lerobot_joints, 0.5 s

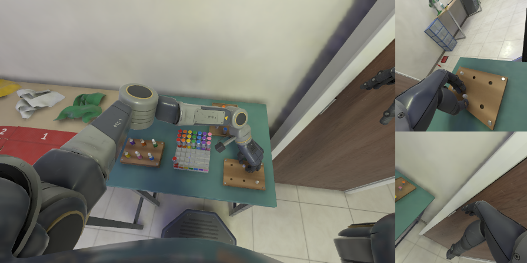R joints 82 74 -55 101 72 -90 8, 452 -421 1210, 0 0 -100, 100 0 0, 96, tips 15 -12 123, 21 106 124, 4 106 125, -13 107 122, -28 104 102. L joints -8 67 -104 55 -63 52 100, 364 -155 890, 0 0 -100, 60 80 0, 20, tips 15 -29 124, 24 -64 125, 6 -64 125, -10 -40 66, -22 -39 60. Torso joints 710. Base. Head 7 59. Camera 101 5 1556, 51 6 -86, 12 -99 0
{"right_j1.pos": 82.1, "right_j2.pos": 74.3, "right_j3.pos": -55.1, "right_j4.pos": 101.0, "right_j5.pos": 72.4, "right_j6.pos": -89.8, "right_j7.pos": 8.2, "right_grip.pos": 100, "right_thumb_x.pos": 14.9, "right_thumb_y.pos": -12.0, "right_thumb_z.pos": 123.1, "right_index_x.pos": 21.1, "right_index_y.pos": 105.6, "right_index_z.pos": 124.2, "right_middle_x.pos": 3.9, "right_middle_y.pos": 106.3, "right_middle_z.pos": 125.3, "right_ring_x.pos": -12.5, "right_ring_y.pos": 106.7, "right_ring_z.pos": 121.6, "right_little_x.pos": -28.1, "right_little_y.pos": 104.4, "right_little_z.pos": 102.2, "left_j1.pos": -7.7, "left_j2.pos": 66.6, "left_j3.pos": -103.6, "left_j4.pos": 55.1, "left_j5.pos": -62.5, "left_j6.pos": 52.2, "left_j7.pos": 100.3, "left_grip.pos": 21, "left_thumb_x.pos": 15.2, "left_thumb_y.pos": -29.3, "left_thumb_z.pos": 124.2, "left_index_x.pos": 23.8, "left_index_y.pos": -64.1, "left_index_z.pos": 125.2, "left_middle_x.pos": 6.2, "left_middle_y.pos": -64.3, "left_middle_z.pos": 125.3, "left_ring_x.pos": -9.7, "left_ring_y.pos": -40.4, "left_ring_z.pos": 66.0, "left_little_x.pos": -21.5, "left_little_y.pos": -39.4, "left_little_z.pos": 59.9, "t1.pos": 710.1, "forward.pos": 0.0, "left.pos": 0.0, "turn_left.pos": 0.0, "pan.pos": 6.8, "tilt.pos": 58.9}

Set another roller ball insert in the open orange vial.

{"right_j1.pos": 82.1, "right_j2.pos": 74.2, "right_j3.pos": -55.1, "right_j4.pos": 100.9, "right_j5.pos": 72.4, "right_j6.pos": -89.8, "right_j7.pos": 8.1, "right_grip.pos": 100, "right_thumb_x.pos": 14.9, "right_thumb_y.pos": -12.0, "right_thumb_z.pos": 123.1, "right_index_x.pos": 21.1, "right_index_y.pos": 105.6, "right_index_z.pos": 124.3, "right_middle_x.pos": 3.9, "right_middle_y.pos": 106.3, "right_middle_z.pos": 125.3, "right_ring_x.pos": -12.6, "right_ring_y.pos": 106.7, "right_ring_z.pos": 121.6, "right_little_x.pos": -28.2, "right_little_y.pos": 104.3, "right_little_z.pos": 102.2, "left_j1.pos": -8.1, "left_j2.pos": 66.1, "left_j3.pos": -103.6, "left_j4.pos": 54.3, "left_j5.pos": -62.5, "left_j6.pos": 52.1, "left_j7.pos": 99.8, "left_grip.pos": 6, "left_thumb_x.pos": 15.3, "left_thumb_y.pos": -35.7, "left_thumb_z.pos": 124.3, "left_index_x.pos": 23.9, "left_index_y.pos": -55.8, "left_index_z.pos": 125.3, "left_middle_x.pos": 6.2, "left_middle_y.pos": -55.5, "left_middle_z.pos": 125.4, "left_ring_x.pos": -9.7, "left_ring_y.pos": -39.9, "left_ring_z.pos": 65.5, "left_little_x.pos": -20.8, "left_little_y.pos": -39.5, "left_little_z.pos": 59.2, "t1.pos": 710.1, "forward.pos": 0.0, "left.pos": 0.0, "turn_left.pos": 0.0, "pan.pos": 6.7, "tilt.pos": 58.9}
